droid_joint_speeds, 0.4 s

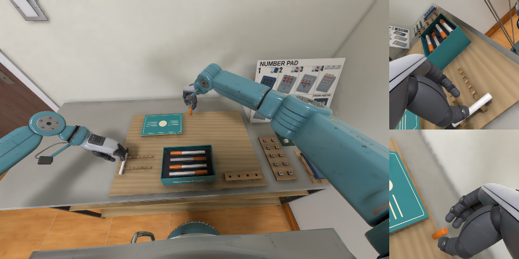R joints 79 10 -76 58 57 -54 21, 653 -17 908, 0 1 -100, 87 48 1, 26, tips 15 26 124, 24 67 125, 6 67 125. L joints 34 62 -35 106 97 -74 -64, 398 276 875, 0 0 -100, 0 100 0, 10, tips 15 -29 124, 15 -64 125, 6 -44 74. Torso joints 302. Base. Camera 146 -5 1352, 62 -4 -78, -6 -100 0

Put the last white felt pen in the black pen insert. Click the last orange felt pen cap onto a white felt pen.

[0.07, -0.37, -0.01, -0.60, -0.30, -0.06, 0.51, 0.72, 0.000, 0.000, 0.000, 0.000, 0.000, 0.000, 0.000, 0.000, 0.000, 0.00, 0.00, 0.00, 0.00, 0.00, 0.00, 0.00, 0.90, 0.000, 0.000, 0.000, 0.000, 0.000, 0.000, 0.000, 0.000, 0.000, 0.000, 0.000, 0.000, 0.000]
